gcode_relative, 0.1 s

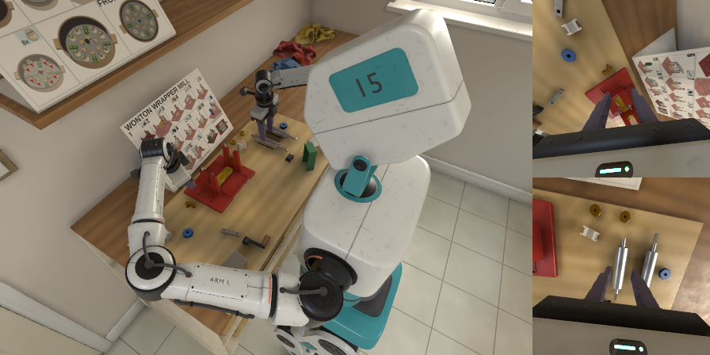R 514 -353 934, 0 -9 -100, -1 -100 9, 47. L 575 52 1020, 19 -38 -91, 90 -30 31, 49. Base. Camera 32 453 1773, 33 -55 -77, -86 -52 0

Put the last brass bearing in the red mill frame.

T2 G91 G1 X-0.4 Y3.8 Z-12.2 A-3.7 B2.2 C6.6 S48.6
